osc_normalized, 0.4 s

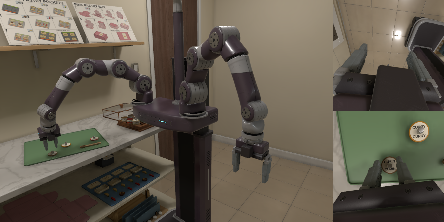R 521 -386 55, -8 -41 -91, -99 17 1, 36. L 174 528 96, 0 0 -100, 0 -100 0, 94. Base. Camera 885 858 542, -67 -69 -27, -71 71 -4

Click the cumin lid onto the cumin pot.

[0.006, 0.001, -0.137, -0.005, 0.005, -0.001, 0.36, 0.000, 0.000, 0.000, 0.000, 0.000, 0.000, -1.00, 0.000, 0.000, 0.000]
